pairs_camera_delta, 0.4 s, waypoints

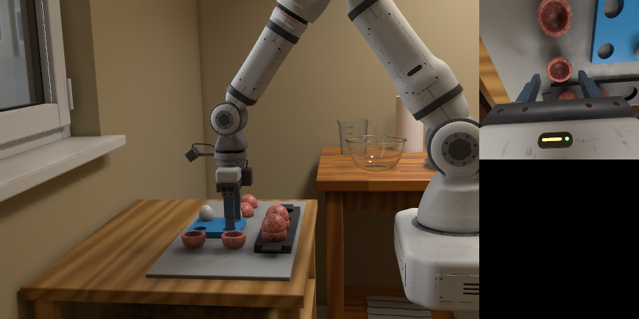R -14 130 1299, 4 98 19, 15 -19 97, 68. Base. Camera 440, -4 -98 -18

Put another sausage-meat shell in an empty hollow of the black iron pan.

position x=+1 y=+35 z=+7 rotation rx=+0.0 ry=+0.4 rz=+0.2 | base forward=+0 left=+0 turn_left=+0.0
